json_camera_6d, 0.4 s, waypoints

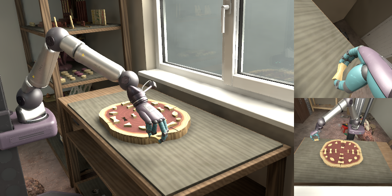R 36 147 1100, 7 95 32, 71 18 -68, 43, tips 15 16 124, 23 74 125, 6 73 125, -10 43 56, -22 42 51. Base. Camera 582, -6 -95 -31
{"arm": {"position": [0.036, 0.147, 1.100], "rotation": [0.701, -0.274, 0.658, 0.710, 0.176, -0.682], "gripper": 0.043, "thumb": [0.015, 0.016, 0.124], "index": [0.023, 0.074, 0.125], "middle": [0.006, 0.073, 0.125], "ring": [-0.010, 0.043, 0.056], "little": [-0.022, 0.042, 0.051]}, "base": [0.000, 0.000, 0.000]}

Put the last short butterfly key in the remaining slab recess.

{"arm": {"position": [-0.028, 0.104, 1.242], "rotation": [0.808, -0.245, 0.535, 0.584, 0.223, -0.780], "gripper": 0.028, "thumb": [0.016, 0.039, 0.120], "index": [0.022, 0.063, 0.123], "middle": [0.006, 0.062, 0.122], "ring": [-0.010, 0.042, 0.056], "little": [-0.021, 0.041, 0.051]}, "base": [0.000, 0.000, 0.000]}
